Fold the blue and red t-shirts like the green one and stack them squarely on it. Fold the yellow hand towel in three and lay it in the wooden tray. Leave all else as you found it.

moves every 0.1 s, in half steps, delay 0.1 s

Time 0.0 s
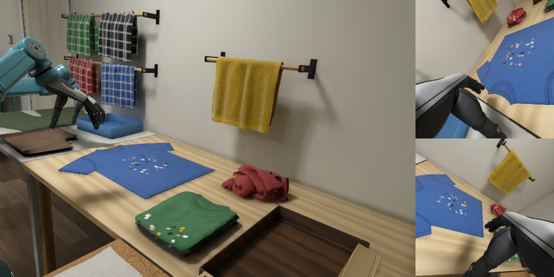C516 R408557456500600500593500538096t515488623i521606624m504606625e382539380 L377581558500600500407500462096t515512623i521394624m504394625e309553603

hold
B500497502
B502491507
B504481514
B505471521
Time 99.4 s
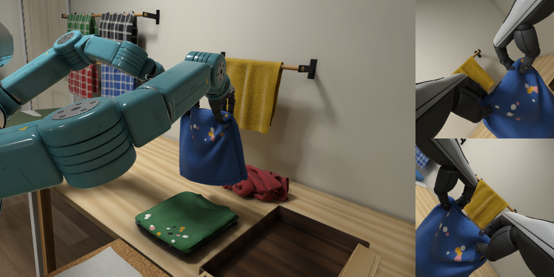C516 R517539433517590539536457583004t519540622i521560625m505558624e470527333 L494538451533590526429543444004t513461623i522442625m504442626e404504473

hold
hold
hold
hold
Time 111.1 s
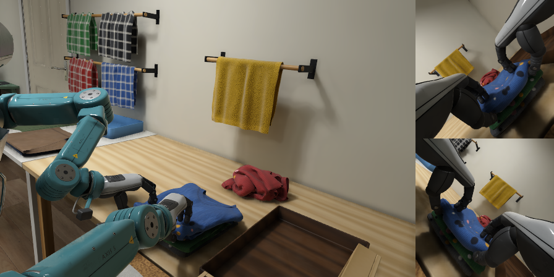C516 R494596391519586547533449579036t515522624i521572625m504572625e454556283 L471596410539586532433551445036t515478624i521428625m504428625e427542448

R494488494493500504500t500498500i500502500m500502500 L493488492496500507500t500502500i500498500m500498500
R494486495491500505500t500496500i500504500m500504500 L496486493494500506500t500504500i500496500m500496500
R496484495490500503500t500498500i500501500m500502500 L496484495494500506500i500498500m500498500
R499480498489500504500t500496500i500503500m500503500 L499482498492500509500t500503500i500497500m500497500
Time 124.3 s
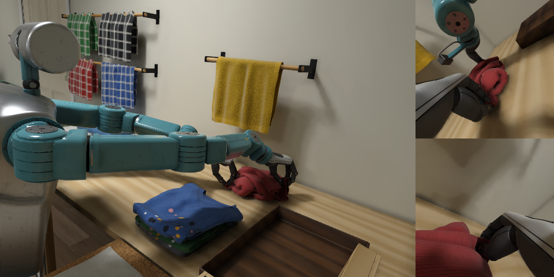C516 R580601478533594509591466523000t516541622i521554624m504557624e496556411 L529609486527596503404528489000t516457622i521442624m504441624e422561498

Ri500490496 L502500501
Rt502514495m500498500 L502500501
hold
Ri499489496 Li499511496
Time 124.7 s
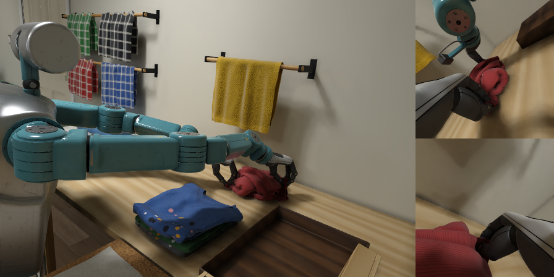C516 R580600478533594509591466523000t516542622i521554624m504553623e496556411 L530609486527596503404528489000t516456622i522442624m504443624e423561497

Rt502514494m500497499 Lm501504498
Ri498488496
Lt501487494
Rt502515494i499488495
Rm501497499
Ri500488495
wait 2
Ri498488495
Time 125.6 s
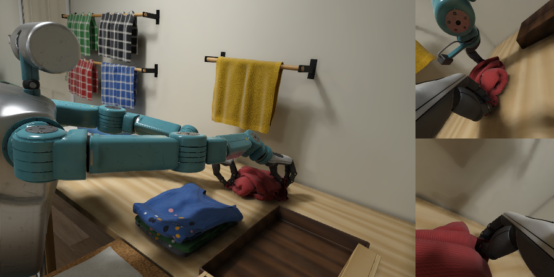C516 R580600478533594509591466523000t516542623i522554625m505553623e496556411 L530609486527596503404528489000t516456622i521442624m505443624e423561496

R498498501 L498498501
R496486499499500498500e504484493 L496488501499500498500
R495474497 L493478504
R493468498501498498500 L490472507501498498500
R493470498501498498500 L488470508501498498500
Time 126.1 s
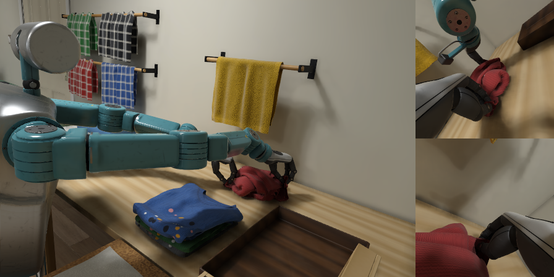C516 R579598478534594508591465523000t515542623i521554625m505553623e497553410 L529606486528596503405528489000t516456622i521442624m505443624e422560499

R491466499501498496500 L486468509499498496500
R489464499 L483464512499498496500
R487462498501498498500 L479462515501498496500e482476537
R485462498501496498500 L477460515501498496500t501487495e480472537
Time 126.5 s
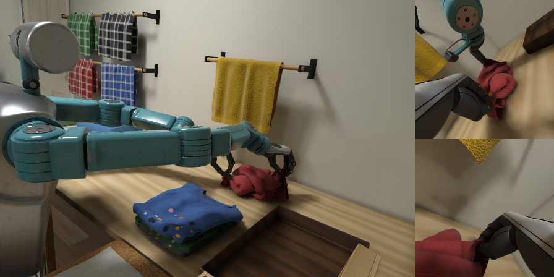C516 R577591478536593510590463524000t515543623i521554625m505553623e499549405 L526599488531595504406531488000t516456622i521442624m505443624e419557506

R481460500501494496500 L475454520501496496500
R477458501501494496500t502515494 L470452524501494496500
R475456501501494496500 L466446525501494496500i499512496
R473454502503494495500 L462444526500494494500t501487494
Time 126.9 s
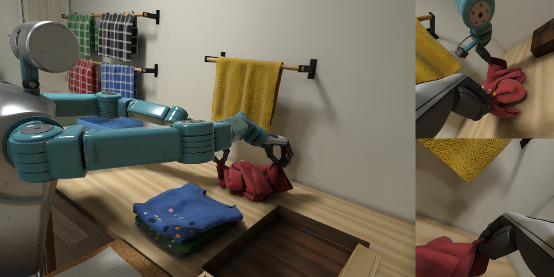C516 R573582478538592512587460527000t515543623i521554625m505553623e500545400 L521590492534594505407535485000t516456622i521442625m505443624e414551515

R470452505503494495500 L459444529500494494500
R468452506501494498500i499487495e500472481 L457444530502492493500t501486494m500505498
R466452506501492498500e499470482 L457442530502492493500e463468536
R468454504501492496500e499474482 L457444530503494495500e462466533
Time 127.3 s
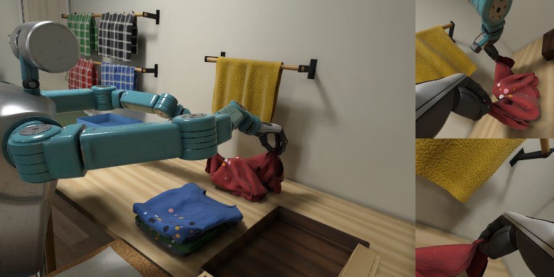C516 R567572479541590515585456530000t516543623i522554625m505553624e501540395 L513578498538592508410539481000t516456622i521442625m505443624e407546524

R468454506503492495500t502516493m500496498 L457446530501494496500e461472531
R467456508503492495500 L457448532500492494500e459478531
R467456508501492496500 L457450532502492493500e462476526
R464454511501492496500 L457450530503492495500
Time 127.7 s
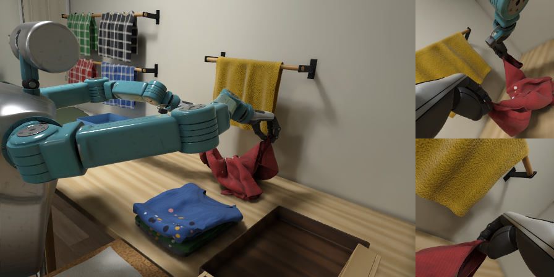C516 R560562480543588519581453535000t516542623i523553625m504552623e500535391 L503566505542590511413544477000t516456622i521442625m504444624e398540531

R462454512503490495500 L455450531503492495500
R460458512503490495500 L454454533502492493500
R459458515503490495500 L454454533502492493500
R457454517503490497500 L452452534503492495500
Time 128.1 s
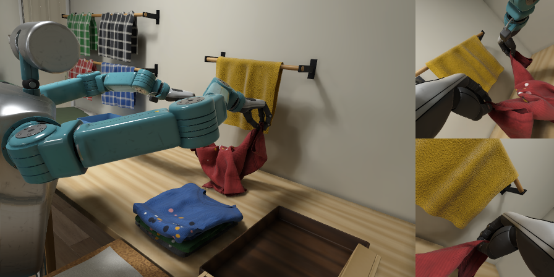C516 R552553482545586523577449539000t516542623i523553625m504552623e500531389 L494556512546588515417548473000t516456622i521442625m504444624e389536536

R455456518503490497500e492474502 L450454534503492495500
R455456518503490495500 L450454534502492493500i499512495e451482517
R453456518503488495500 L450454534502492493500e452478513
R451456519503488495500 L448452535503490495500
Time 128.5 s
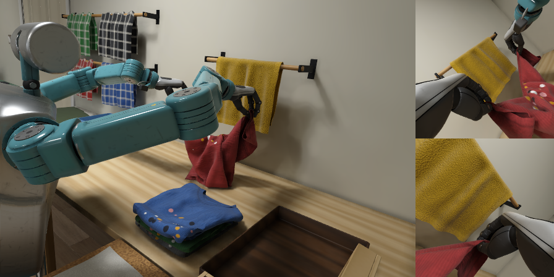C516 R543543486546584528572446544000t516542623i523553625m504552623e498526389 L484546519549585519421553469000t516456622i522442625m504444624e379533540

R452456521503488495500 L448456535503490495500
R452458521503488495500 L450456534502492493500
R454458520505488494500 L452456534504492493500
R453458518505488494500 L451454532505492494500
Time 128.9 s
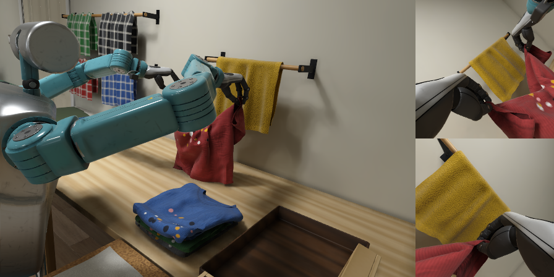C516 R533534491546582534566443549000t516542623i523553625m504552623e497523390 L473536527552582524426557464000t516456622i522442625m504444624e369530543

R455458518505488496500 L453456531503492495500
R455458518505490496500e495492504 L455456531503492495500e456488501
R457458517505490494500e488478508 L455458531505492494500e458488500
R458460519503490495500 L457458530505492494500e462490499
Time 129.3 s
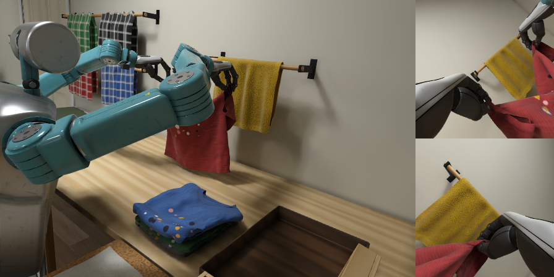C516 R523524495546579541560438552000t516543623i523553625m504552623e495520392 L463526534554579529431561462000t516456622i522442625m504444624e359529544

R457458517505490496500 L457456530504492493500
R457460517505488496500 L457458530503492495500
R457462517505488494500 L457460530503492495500
R457462517505490494500 L458458527505492494500
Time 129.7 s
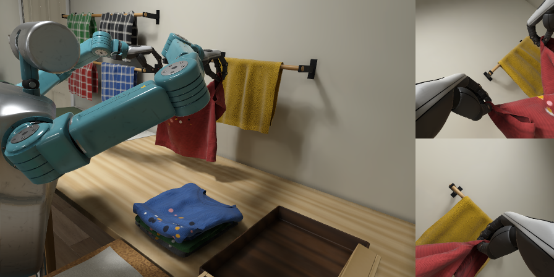C516 R514516499545576547553435554000t516543623i523553625m504552623e492515394 L453517540555576535436565460000t515456622i522442625m504444624e351527544

R457460517505490496500 L458460527505492494500
R458460519505490496500 L458458527505492494500
R460460519507488496500 L459460529505492494500
R457462517507488496500e486482509 L461460529505494494500
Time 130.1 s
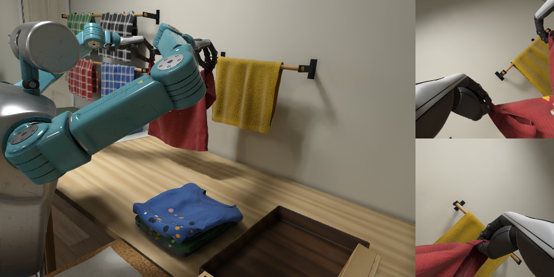C516 R505507503544573553547431556000t516543623i523553625m504552623e490512396 L444508547556572540441569458000t515456622i522442625m504444624e345527544

R459462517505490494500 L460460527504494493500
R457462517505490494500 L460462527505492494500
R458464519507490496500 L460462527505492494500e475494493
R460464519507488496500 L462462526505494494500
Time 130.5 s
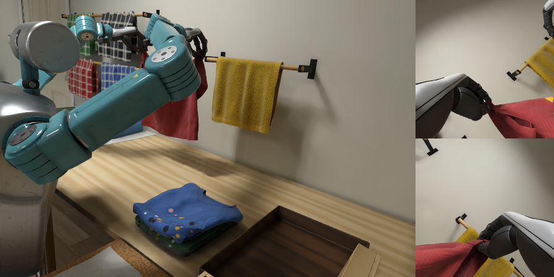C516 R495499507542569559540427556000t516543623i523553625m504552623e487509399 L436499553557568545446573458000t515456622i522442625m504444624e340527543

R457462517507488496500 L462462526505494494500
R463466516507490496500 L467466523505494494500
R480482508 L483480512
R497494503 L495494504
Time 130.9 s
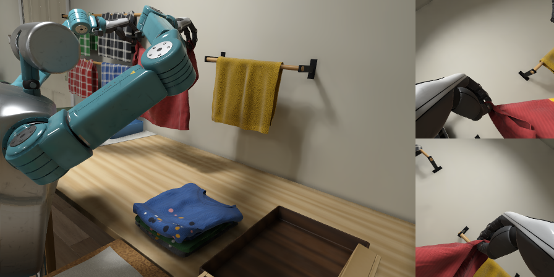C516 R487491511539564566533424555000t516543623i523553625m504552623e484507402 L428491558558564550451576458000t515456622i522442625m504444624e335527542

hold
R500500500
hold
hold
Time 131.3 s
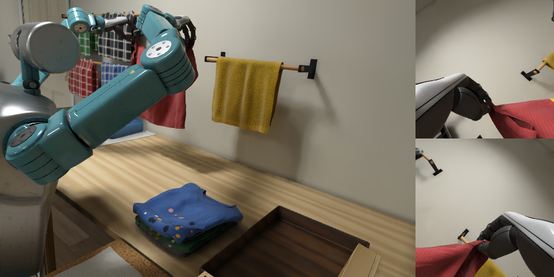C516 R486490512539564566532423555000t516543623i523553625m504552623e484506403 L427491559558564550452577458000t515456622i522442625m504444624e335527542

hold
R499502498
hold
hold
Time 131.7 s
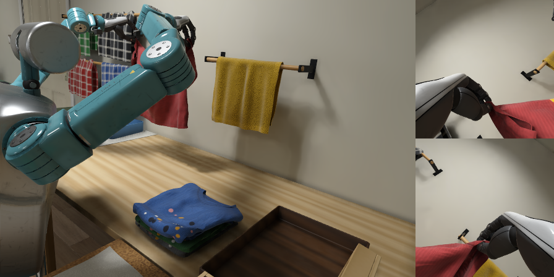C516 R486491512539564566532423555000t516543623i523553625m504552623e484506402 L427491559558564551452577458000t515456622i522442625m504444624e335527542

hold
hold
hold
hold
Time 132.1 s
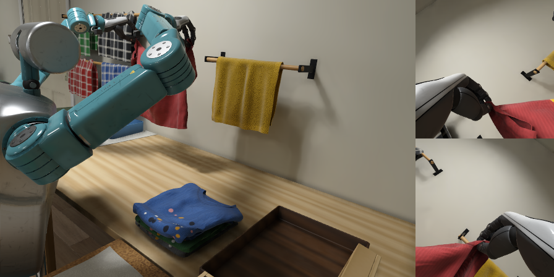C516 R486491512539564566532423555000t516543623i523553625m504552623e484506402 L427491559558564550452577458000t515456622i522442625m504444624e335527542

hold
hold
hold
hold
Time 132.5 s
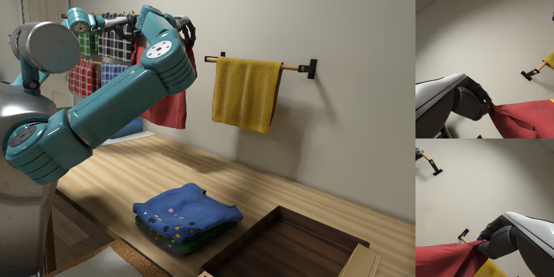C516 R486491512539564566532423555000t516543623i523553625m504552623e484506402 L427491559558564550452577458000t515456622i522442625m504444624e335527542

hold
hold
hold
hold
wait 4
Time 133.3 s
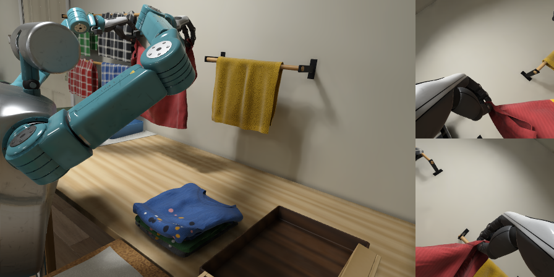C516 R486491512539564566532423555000t516543623i523553625m504552623e484506402 L427491559558564550452577458000t515456622i522442625m504444624e335527542

hold
hold
R503500497 L504500499
R508500493500502500500 L509500495 B499501502
R515500487 L520500492500502500500 B498503506
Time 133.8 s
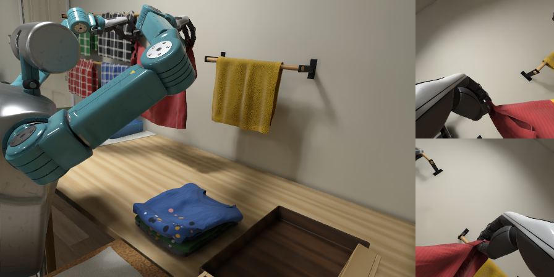C516 R486491511539564566533423555000t516543623i523553625m504552623e484507402 L428491559558564551452577458000t515456622i522442625m504444624e335527542

R521498481500504500500e506498479 L528500487500504500500 B497504509
R528498475500506500500e509498474 L537500484500506500500 B497505512
R538500466500506500500e513502469 L548498479500506500500 B496507515
R543500462498506501500 L554500477500508500500 B496508517
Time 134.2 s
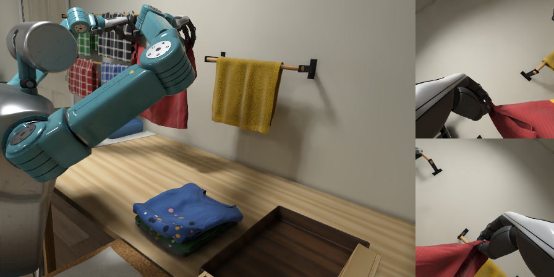C516 R486490511540564566533423555000t516543623i523553625m504552623e484507402 L428491558558564550452577458000t515456622i522442625m504444624e334525542

R546500459498508501500 L559502476500508500500 B495509519
R551498455500510500500 L565500472500508500500 B495509521
R552500453500508500500 L568498469500508500500 B494510522
R552500453500508500500e516510455 L568498471499510498500e547482498 B494510522
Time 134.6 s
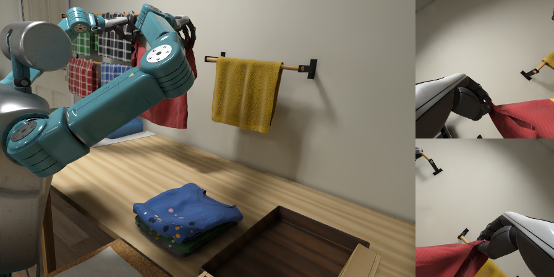C516 R486490511539564566533423555000t516543623i523553625m504552623e484508403 L427491559557565550451576457000t515456622i522442625m504444624e331522542

R552500453500510500500e516508455 L567500471501510498500e546484494 B494510521
R551500453500510500500e514510458 L564500470502508499500e549486496 B495509520
R549500456500508500500e514510462 L563500472500508500500e546488494 B495509520
R547500461500508500500e510508465 L559502476500508500500 B496508518
